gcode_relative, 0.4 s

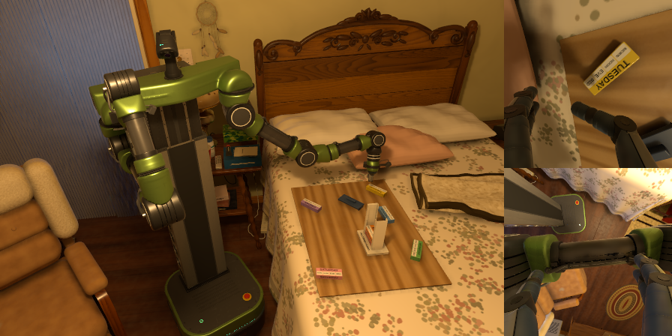R 259 -220 1360, 0 0 -100, 100 0 0, 126, tips 0 -75 146, 12 74 147, -12 74 147. L 265 824 823, -27 22 -94, 73 -59 -35, 48, tips 0 -13 132, 12 -79 145, -12 -78 145. Base. Camera 1257 -347 1881, -74 38 -55, 50 86 -7

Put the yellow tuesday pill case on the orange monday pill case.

T2 G91 G1 X30.6 Y-9.2 Z-29.5 A-0.3 B-0.2 C-26.4 S48.2
